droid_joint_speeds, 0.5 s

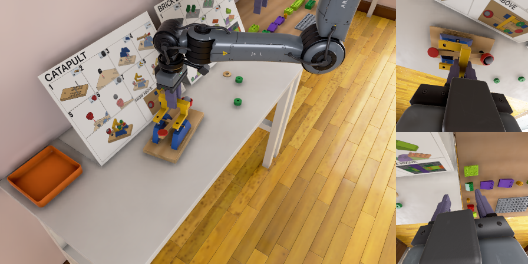R joints -9 -1 7 104 -3 -95 -4, 380 -282 138, 0 0 -100, 0 -100 0, 60. L joints -4 -2 24 100 -9 -95 -10, 379 385 137, 0 0 -100, 11 -99 0, 17. Torso joints 563. Base. Camera -33 975 782, 33 -59 -73, -87 -49 1

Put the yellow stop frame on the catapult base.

[0.00, 0.00, 0.00, 0.00, 0.00, 0.00, 0.00, 0.36, -0.01, 0.02, -0.02, -0.11, 0.02, 0.11, 0.03, 1.00, 0.000, 0.000, 0.000, 0.000]
